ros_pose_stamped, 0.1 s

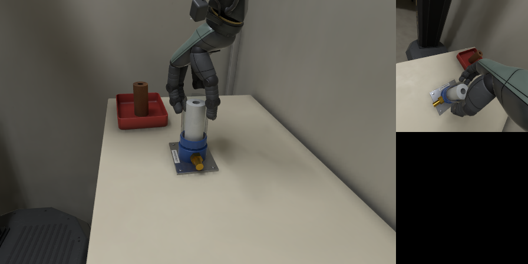R 590 -186 122, 12 -17 -98, -54 81 -21, 68, tips 19 12 149, 31 99 150, 9 100 150, -13 49 80. Camera 501 -678 346, 17 85 -49, 99 -16 7
pose: {position: {x: 0.5900, y: -0.1865, z: 0.1223}, orientation: {x: -0.288, y: 0.952, z: -0.099, w: 0.032}}
gripper: {position: 0.0679}
thumb: {thumb_x: 0.0192, thumb_y: 0.0124, thumb_z: 0.1491}
index: {index_x: 0.0310, index_y: 0.0991, index_z: 0.1502}
middle: {middle_x: 0.0086, middle_y: 0.0996, middle_z: 0.1498}
ring: {ring_x: -0.0133, ring_y: 0.0486, ring_z: 0.0798}

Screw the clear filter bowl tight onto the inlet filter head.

pose: {position: {x: 0.5895, y: -0.1865, z: 0.1224}, orientation: {x: -0.286, y: 0.953, z: -0.100, w: 0.031}}
gripper: {position: 0.0672}
thumb: {thumb_x: 0.0191, thumb_y: 0.0129, thumb_z: 0.1491}
index: {index_x: 0.0310, index_y: 0.0981, index_z: 0.1502}
middle: {middle_x: 0.0086, middle_y: 0.0985, middle_z: 0.1498}
ring: {ring_x: -0.0133, ring_y: 0.0486, ring_z: 0.0799}
